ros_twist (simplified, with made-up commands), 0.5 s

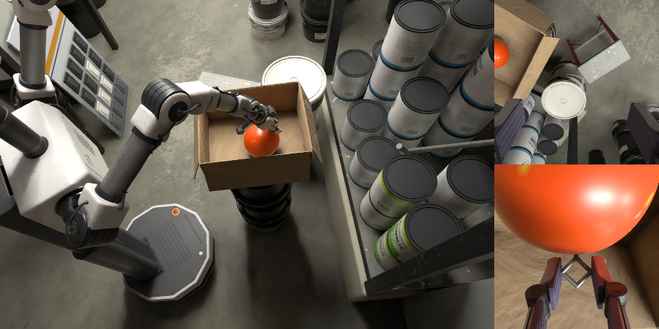R 722 -156 1085, 46 -5 -89, 21 98 5, 29. L 565 249 1575, 0 0 -100, 0 100 0, 96. Camera 350 -704 2125, 17 41 -89, 83 -55 -10

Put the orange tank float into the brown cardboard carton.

right_twist: {linear: {x: -0.002, y: 0.001, z: 0.000}, angular: {x: 0.00, y: 0.00, z: 0.00}}
right_gripper: {position: 0.044}
left_twist: {linear: {x: -0.001, y: 0.000, z: 0.000}, angular: {x: 0.00, y: 0.00, z: 0.00}}
left_gripper: {position: 0.096}
